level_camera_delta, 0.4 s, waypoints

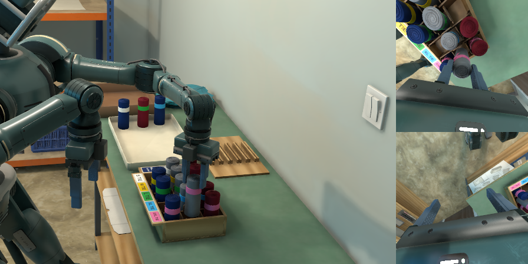R -202 640 1136, 0 100 0, 12 0 99, 110. L 36 759 1417, 0 100 0, 87 0 -49, 40. Base. Camera 921, 2 40 92, 100 -6 0

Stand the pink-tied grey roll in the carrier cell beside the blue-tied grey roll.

R500500500 L501551501500500500491 B500500500
